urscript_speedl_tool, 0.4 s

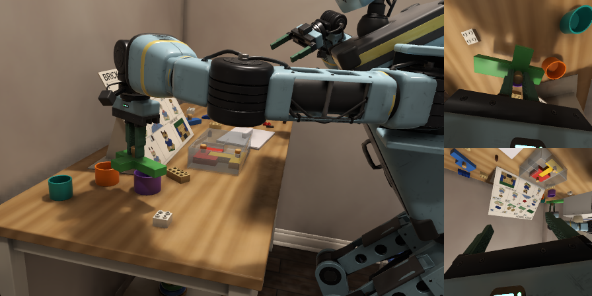R 215 67 1276, -81 51 -29, 46 25 -85, 110. L -178 281 786, 0 100 0, -76 0 65, 19. Base. Camera 395, 2 32 95, 100 -7 0

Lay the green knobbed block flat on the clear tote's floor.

speedl(in_tool([0.000, 0.000, 0.000, 0.00, 0.00, 0.00]), a=5) # right
rq_move(0) # right
speedl(in_tool([-0.149, -0.006, -0.007, 0.00, 0.01, 1.52]), a=5) # left
rq_move(255) # left
set_base([0.000, 0.000, 0.000])
